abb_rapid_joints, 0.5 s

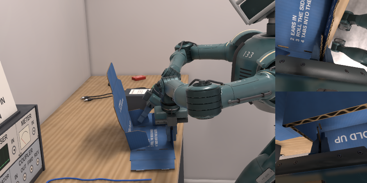R joints 84 41 -96 119 -136 78 -95, 495 -129 37, 60 0 -80, -1 100 0, 3. L joints 91 37 -98 116 -89 69 -9, 382 60 33, -1 -25 -97, -100 -4 2, 9. Torso joints 295. Base. Camera 426 1420 595, 5 -96 -28, -100 -4 -5
T_ROB_R: MoveAbsJ [84.1,41.1,-96.4,119.2,-135.6,77.9,-95.4], vmax, fine, tool0;
T_ROB_R: g_MoveTo 3.0;
T_ROB_L: MoveAbsJ [90.9,37.1,-97.9,116.2,-89.2,69.2,-9.4], vmax, fine, tool0;
T_ROB_L: g_MoveTo 8.7;
Set_torso [294.5];
Set_base [0.0,0.0,0.0];

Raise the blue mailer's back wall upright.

T_ROB_R: MoveAbsJ [82.2,41.3,-97.9,120.7,-140.2,76.9,-93.5], vmax, fine, tool0;
T_ROB_R: g_MoveTo 0.0;
T_ROB_L: MoveAbsJ [91.0,36.8,-97.6,115.8,-89.1,68.9,-9.9], vmax, fine, tool0;
T_ROB_L: g_MoveTo 21.7;
